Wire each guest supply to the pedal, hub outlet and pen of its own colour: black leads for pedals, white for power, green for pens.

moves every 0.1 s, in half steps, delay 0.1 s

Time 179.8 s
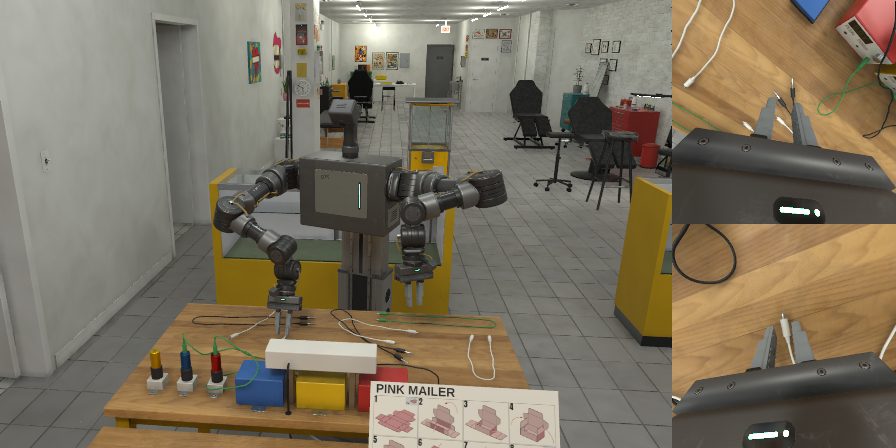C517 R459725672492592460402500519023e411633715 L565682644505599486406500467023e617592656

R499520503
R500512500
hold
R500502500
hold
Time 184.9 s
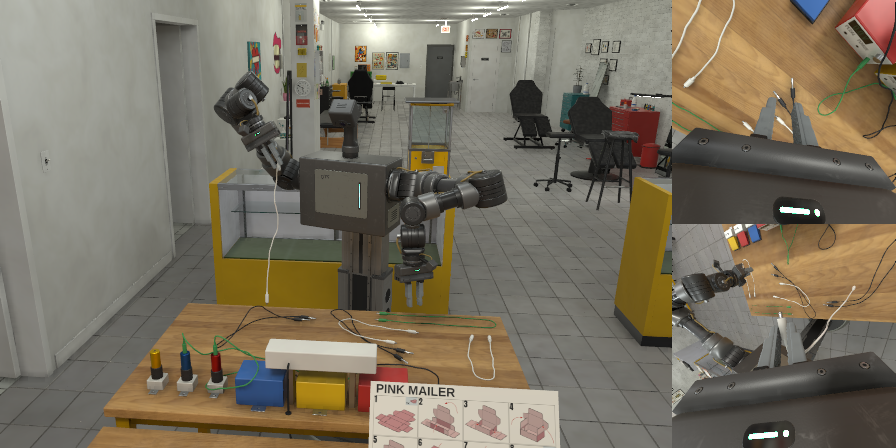C517 R459577680549587491413549501010e415539750 L565682644505599486406500467023e617592656

R501464497496498502500e539476509
R499476498
hold
R498496501
hold
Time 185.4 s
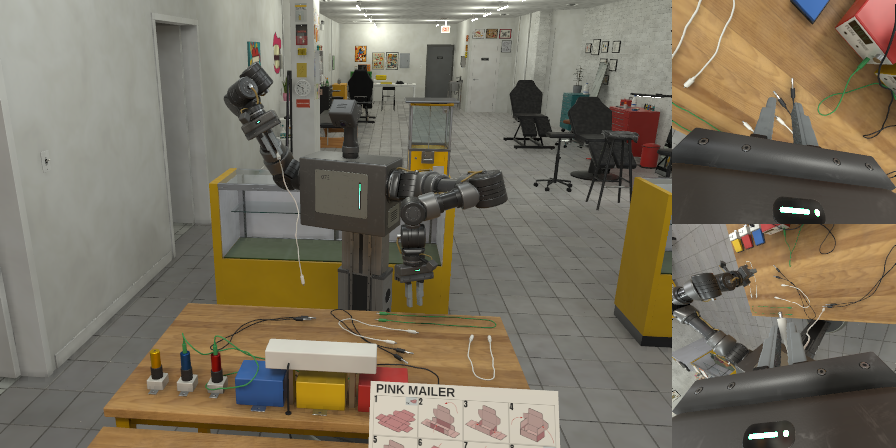C517 R459572679548587490413549500010e421535751 L565682644505599486406500467023e617592656

hold
hold
hold
hold
R500500500
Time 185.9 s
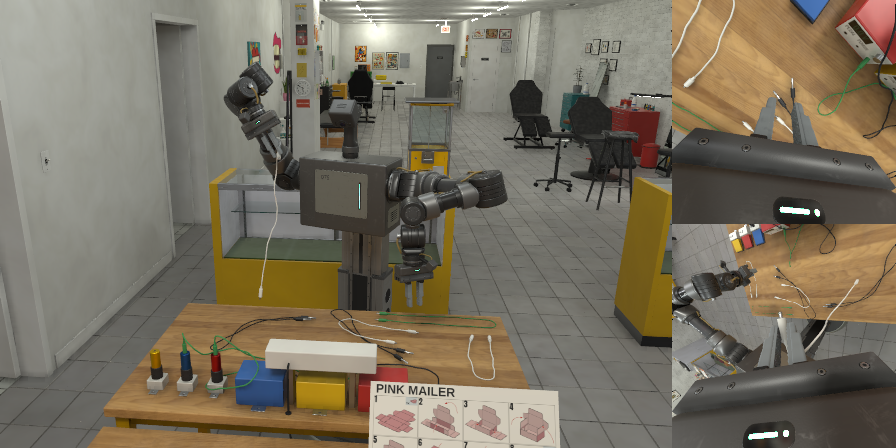C517 R459572679548587490413549500010e421535751 L565682644505599487406500467023e617592656

hold
hold
hold
hold
hold
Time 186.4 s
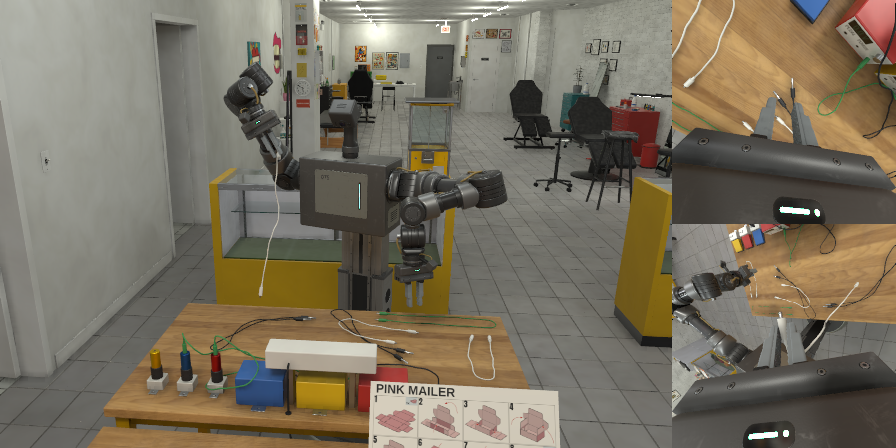C517 R459572679549587490413549500010e421535751 L565682644505599487406500467023e617592656

hold
hold
hold
hold
hold
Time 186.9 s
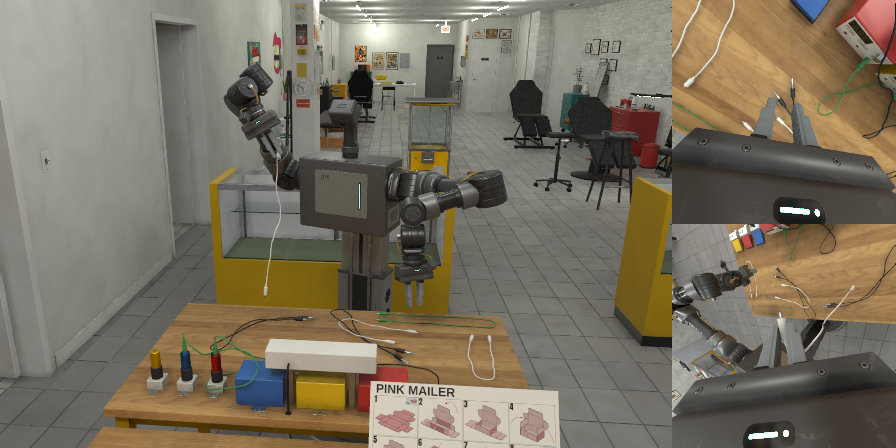C517 R459572679549587490413549500010e421535751 L565682644505599486406500467023e617592656

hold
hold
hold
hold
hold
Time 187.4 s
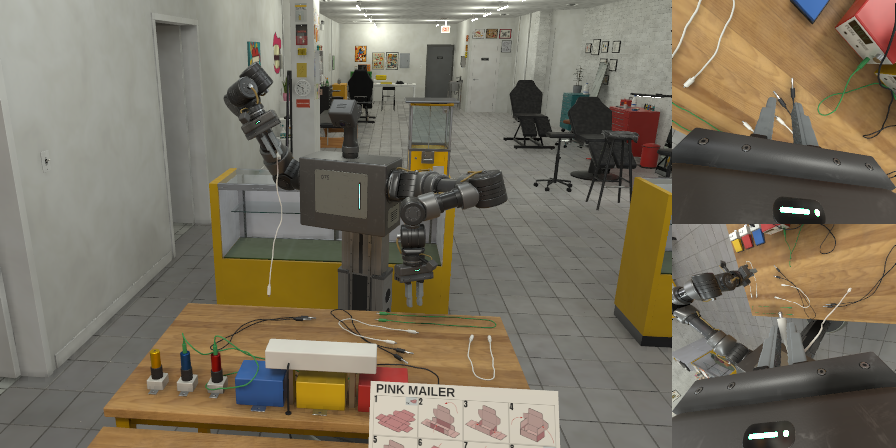C517 R459572679549587490413549500010e421535751 L565682644505599486406500467023e617592656

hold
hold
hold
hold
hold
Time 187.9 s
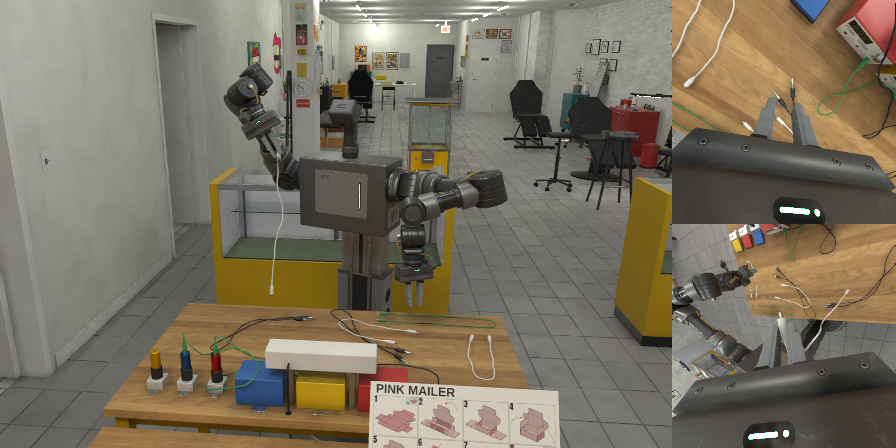C517 R459572679549587490413549500010e421535751 L565682644505599486406500467023e617592656

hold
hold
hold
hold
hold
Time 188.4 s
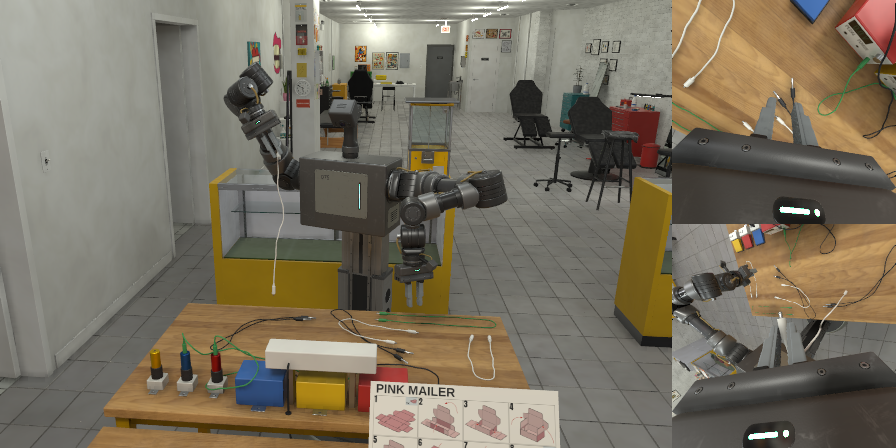C517 R459572679549587490413549500010e421535751 L565682644505599486406500467023e617592656

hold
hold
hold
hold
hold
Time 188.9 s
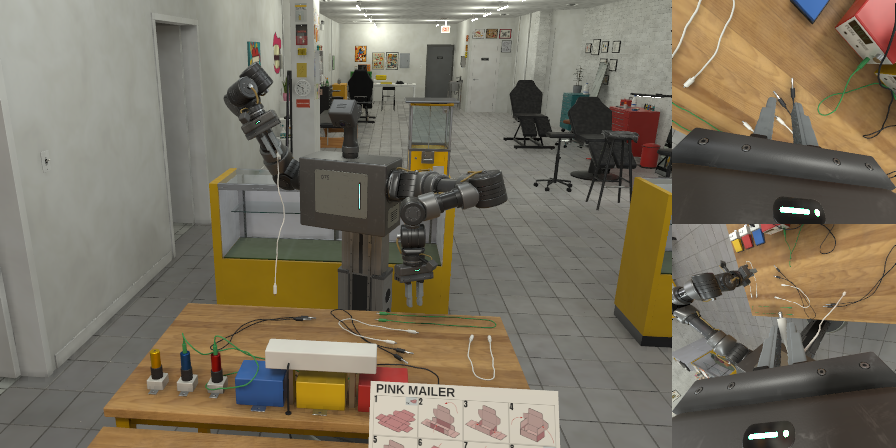C517 R459572679549587490413549500010e421535751 L565682644505599486406500467023e617592656

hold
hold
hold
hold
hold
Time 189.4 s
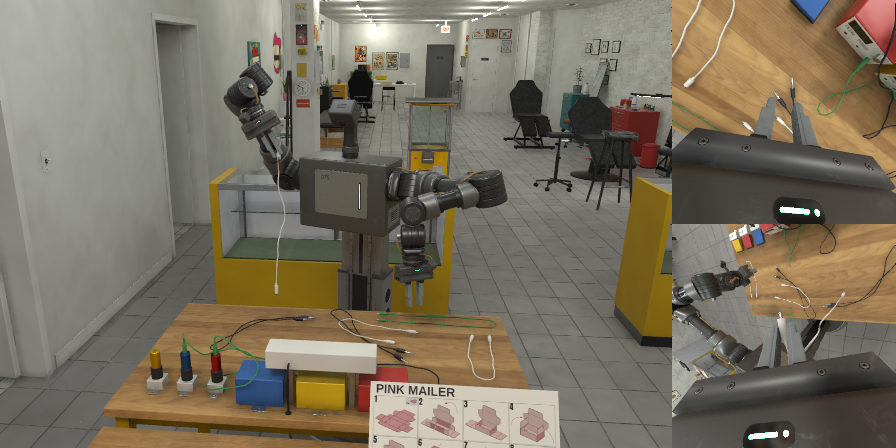C517 R459572679549587490413549500010e421535751 L565682644505599486406500467023e617592656

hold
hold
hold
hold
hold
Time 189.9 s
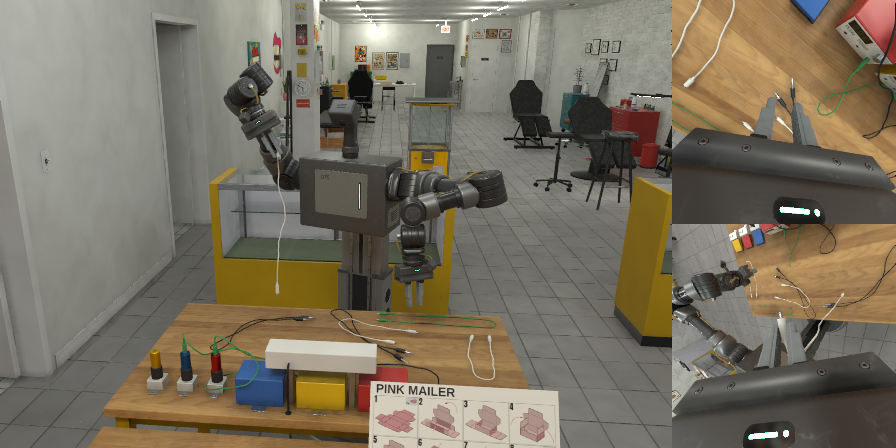C517 R459572679549587490413549500010e421535751 L565682644505599486406500467023e617592656

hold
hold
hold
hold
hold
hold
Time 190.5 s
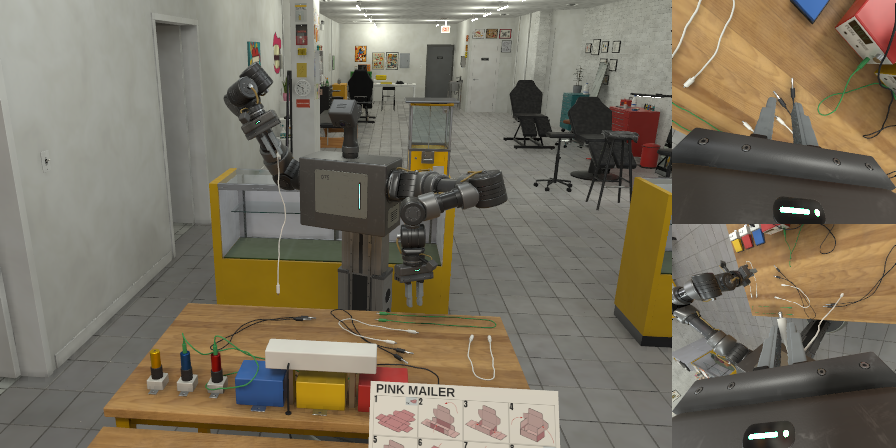C517 R459572679549587490413549500010e421535751 L565682644505599486406500467023e617592656

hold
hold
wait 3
B500500503
B500500512
B500500525
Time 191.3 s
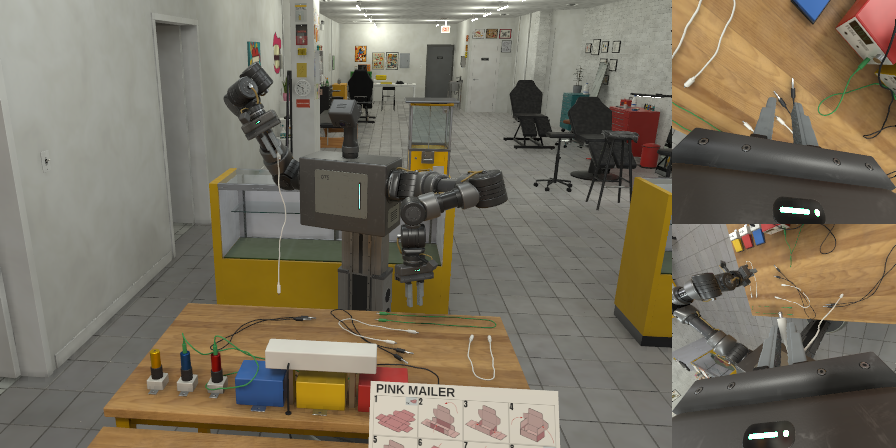C517 R460572678549587490413549498010e422535750 L566682645505599487406500466023e619592657

B500500538
R508500499 L506502499 B500500549
B500500559
L505500502 B500500565
B500500572
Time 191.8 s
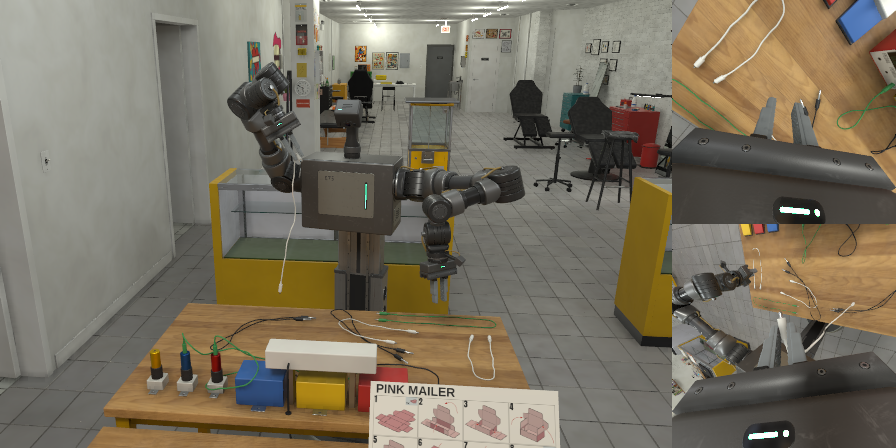C517 R479572669550587499414549484010e427535736 L589682654507599488413500451023e635592672

B500500575
B500500577
B500500576
B500500574
B500500569
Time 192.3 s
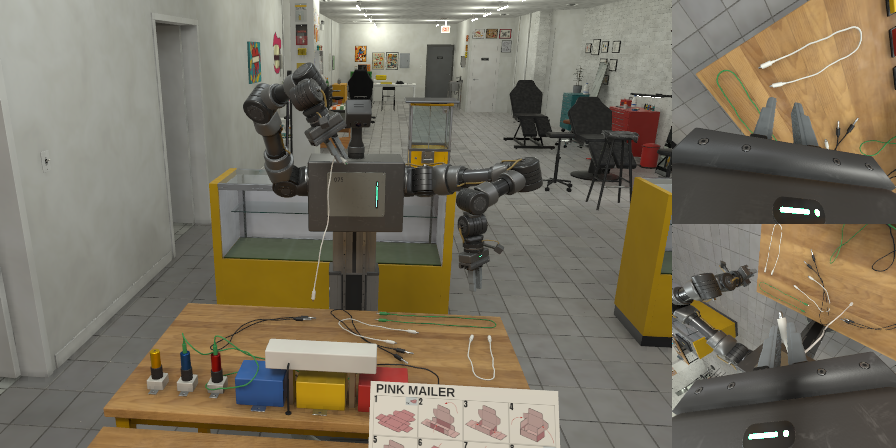C517 R516572661548587514423549458010e448535707 L625682680511599490432500426023e666592716

B500500562
B500500554
B500500544
B500500533
L497500497 B500500521
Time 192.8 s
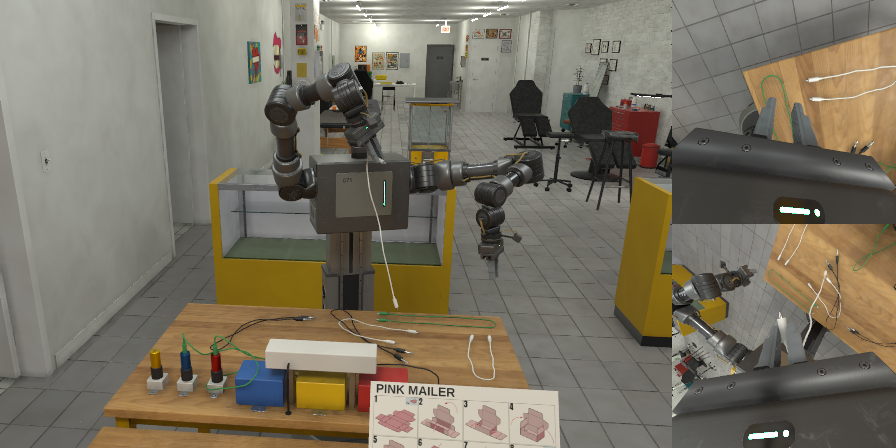C517 R539572663544587522432549445010e464535694 L643682702512599492447500415023e676592744

R495500498
hold
L497498497
L497498499
hold
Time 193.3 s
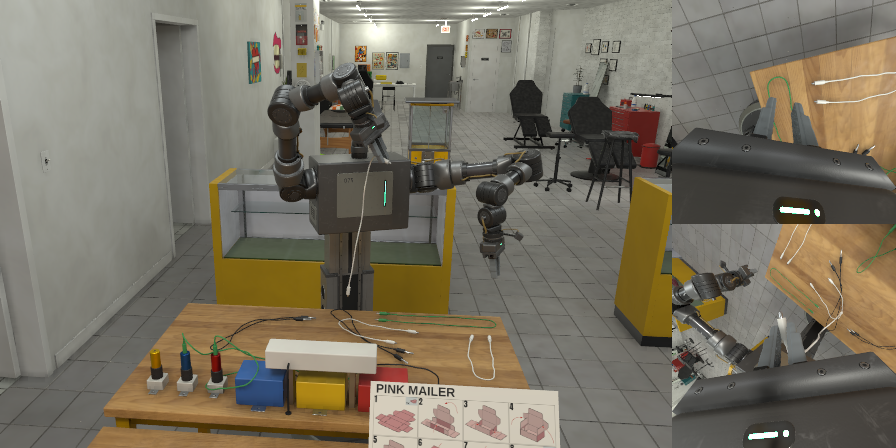C517 R539572662544587523433549444010e465535693 L643682703513599493449500414023e676592746

hold
hold
hold
hold
hold
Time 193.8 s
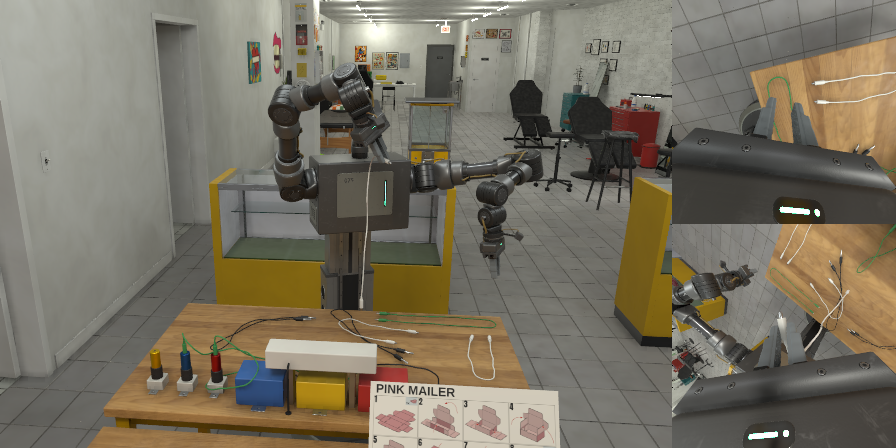C517 R540572662544587523433549444010e465535693 L643682703512599493449500414023e676592746

hold
hold
hold
hold
hold
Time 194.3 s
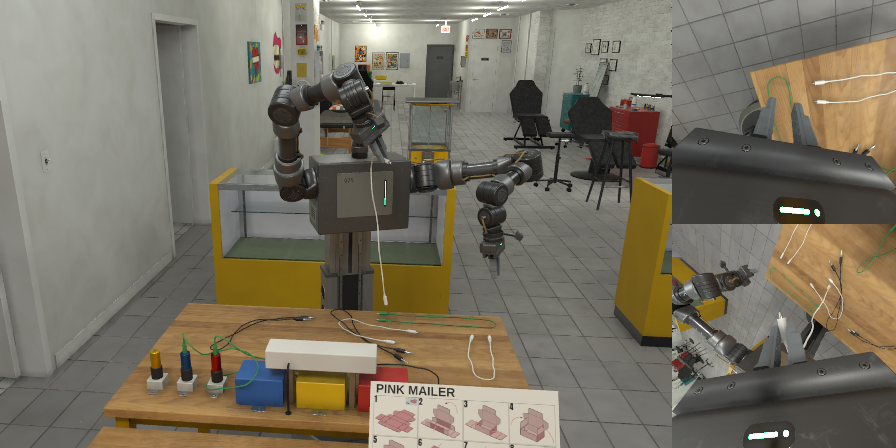C517 R540572662544587523433549444010e465535693 L643682703512599493449500414023e676592746

hold
hold
hold
hold
hold
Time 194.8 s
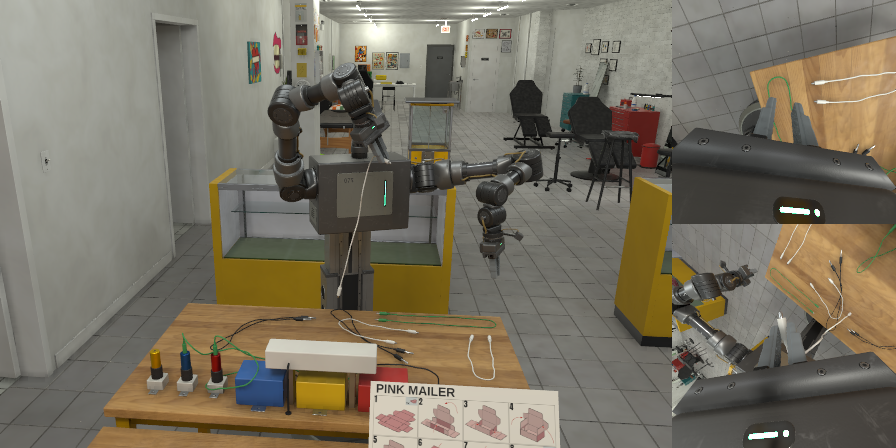C517 R540572662544587523433549444010e465535693 L643682703512599493449500414023e676592746

R490506502499500503500
R480512505497502503500
R467520509498504505500
R452526511499506507500
R438532513498506510500e434506499
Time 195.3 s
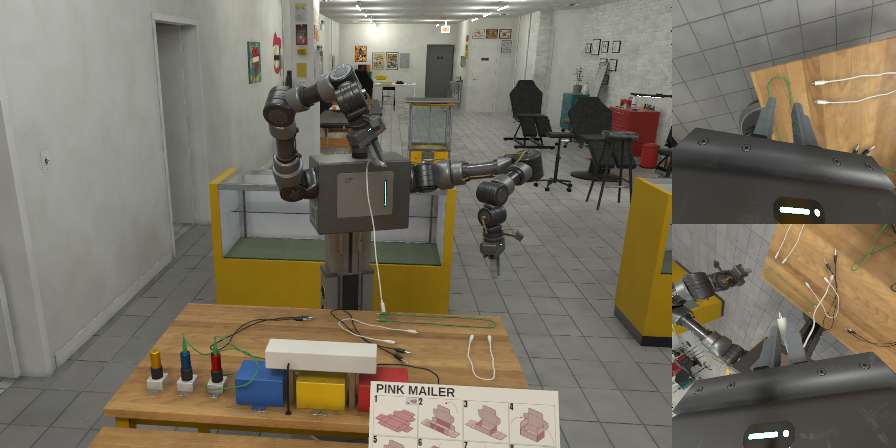C517 R534576664541589521430546445010e458536692 L643682703512599493449500414023e676592746

R432538515498508510500e426506505
R429540519499508512500
R428542520499508512500
R427540518496508511500
R429542517496508511500
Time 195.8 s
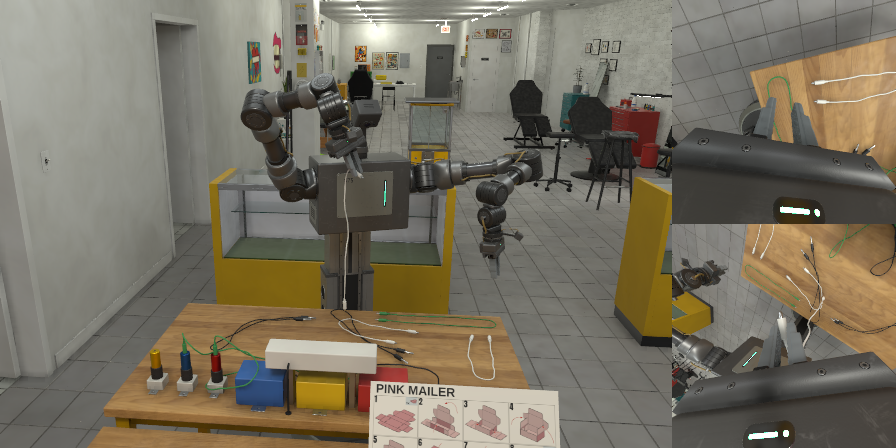C517 R518585668535592517423539449010e443538693 L643682703512599493449500414023e676592746

R427540518496510511500
R427540518497510512500
R427540518496510511500e442514517
R431540518496508511500e446512520
R431544513496508511500e449508528
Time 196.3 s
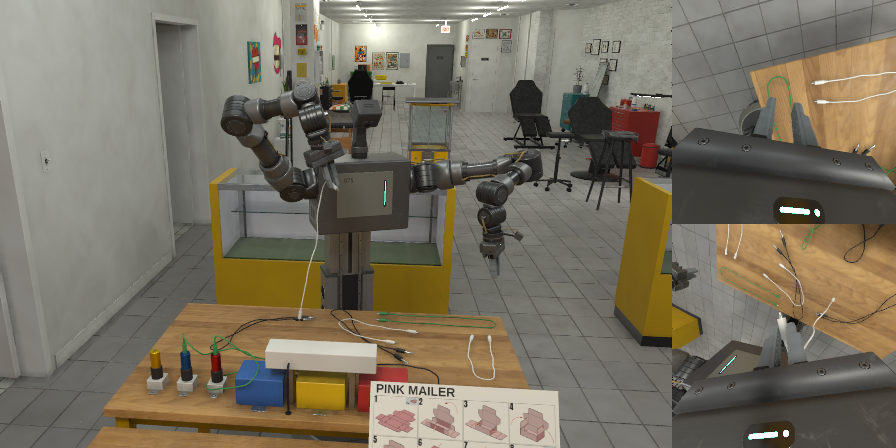C517 R500595672528595511416530454010e427543695 L643682703512599493449500414023e676592746

R434546506496510511500e455508527
R440554490494510511500
R451562474493510514500
R461572452491512515500
R469578437490514516500
